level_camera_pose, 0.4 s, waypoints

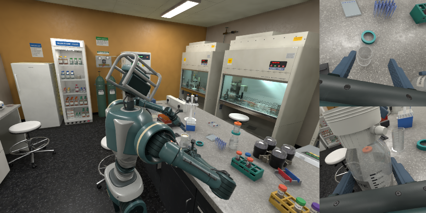R 202 619 962, -18 24 95, 98 1 18, 68. L 231 549 1141, 71 70 0, -2 2 -100, 70. Base. Camera 1616, 1 30 95, 100 -4 0
R550655490482524595598501518068 L558637535571570500498502400070 B500500500

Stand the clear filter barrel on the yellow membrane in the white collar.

R550654490482524596598501518059 L558646540572569506506502400070
